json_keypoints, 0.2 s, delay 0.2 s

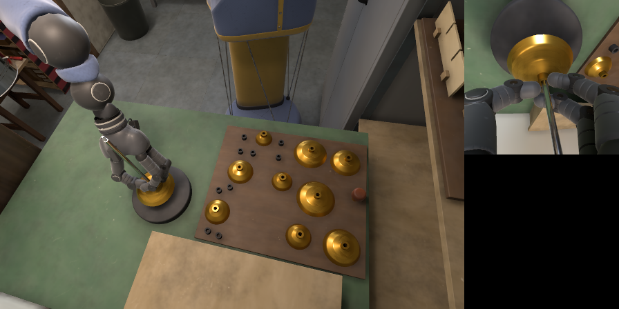R 794 -369 1036, 44 12 -89, 4 99 16, 0, tips 0 -13 159, 15 17 162, -15 0 157. Base. Camera 1039 -103 1624, -47 -7 -88, 5 99 -10
{"arm": {"points": [741.5, -383.3, 1142.4, 793.7, -378.7, 1034.0, 794.6, -359.0, 1037.1], "thumb": [0.0, -12.8, 159.3], "index": [15.2, 17.3, 161.9], "middle": [-15.2, -0.2, 156.6]}, "base": [0.0, 0.0, 0.000]}

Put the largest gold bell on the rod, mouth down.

{"arm": {"points": [741.3, -383.8, 1130.2, 793.9, -379.5, 1022.0, 794.8, -358.9, 1025.2], "thumb": [0.0, -14.7, 159.5], "index": [15.2, 19.0, 161.9], "middle": [-15.2, 1.4, 156.8]}, "base": [0.0, -0.1, 0.000]}
